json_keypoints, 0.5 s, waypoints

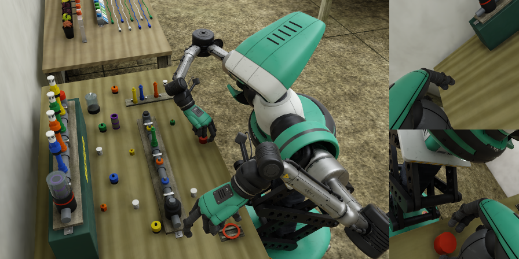R 305 -144 32, -2 2 -100, -64 77 3, 45, tips 15 17 125, 24 77 126, 6 76 125, -10 40 66, -21 39 60. L 443 399 273, 0 0 -100, -100 0 0, 96, tips 15 12 123, 24 -105 124, 6 -106 125, -10 -40 66, -21 -39 59. Base. Camera 612 865 1001, -19 -72 -67, -96 27 -1
{"right": {"points": [307.2, -146.7, 151.9, 325.4, -169.1, 31.0, 283.8, -119.5, 32.9], "thumb": [15.3, 16.5, 124.8], "index": [23.9, 76.6, 125.5], "middle": [5.9, 76.0, 125.4], "ring": [-10.2, 40.0, 66.2], "little": [-21.2, 38.8, 59.6]}, "left": {"points": [443.4, 399.2, 392.7, 385.3, 399.2, 272.8, 501.3, 399.2, 272.7], "thumb": [15.1, 12.3, 123.0], "index": [23.9, -105.4, 124.4], "middle": [5.9, -106.2, 125.3], "ring": [-9.9, -39.9, 66.3], "little": [-21.3, -38.7, 59.4]}, "base": [0.0, 0.0, 0.000]}

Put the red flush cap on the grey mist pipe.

{"right": {"points": [307.3, -146.7, 140.4, 320.2, -162.7, 19.7, 289.3, -125.8, 21.2], "thumb": [15.4, 25.1, 124.6], "index": [23.9, 65.8, 125.5], "middle": [5.9, 66.6, 125.4], "ring": [-10.3, 39.9, 66.2], "little": [-21.5, 38.7, 59.5]}, "left": {"points": [443.5, 399.2, 392.7, 385.4, 399.3, 272.7, 501.4, 399.2, 272.7], "thumb": [15.0, 12.0, 123.1], "index": [23.1, -105.7, 124.2], "middle": [6.0, -106.2, 125.3], "ring": [-10.0, -40.0, 66.2], "little": [-21.0, -38.7, 59.3]}, "base": [0.0, -0.1, 0.000]}
